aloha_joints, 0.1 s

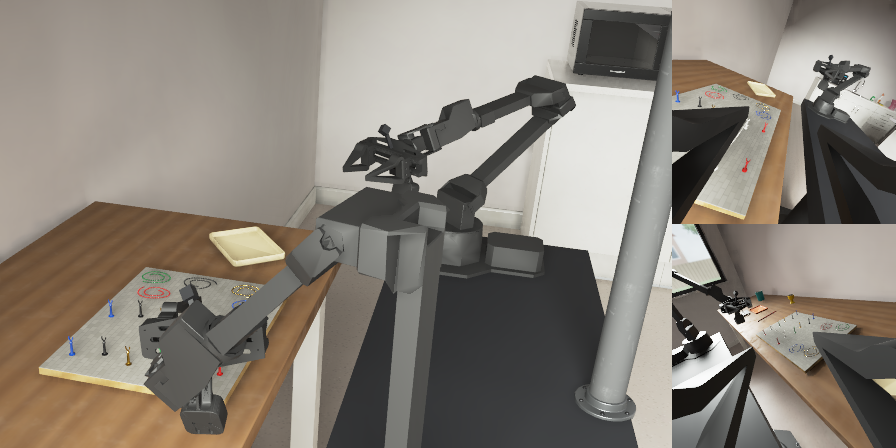R joints 42 -54 159 108 14 68, 234 -250 208, 55 81 -18, 83 -56 0, 56. L joints 15 1 138 103 73 46, 328 199 155, 9 -99 -8, -99 -10 12, 66. Camera 31 1014 629, 17 -91 -38, -98 -21 6
[0.269, 0.013, 2.417, 1.790, 1.277, 0.810, 1.00, 0.729, -0.939, 2.779, 1.891, 0.253, 1.193, 0.84]

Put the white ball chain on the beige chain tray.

[0.269, 0.013, 2.417, 1.789, 1.277, 0.813, 1.00, 0.759, -0.719, 2.673, 1.887, 0.261, 1.156, 0.72]
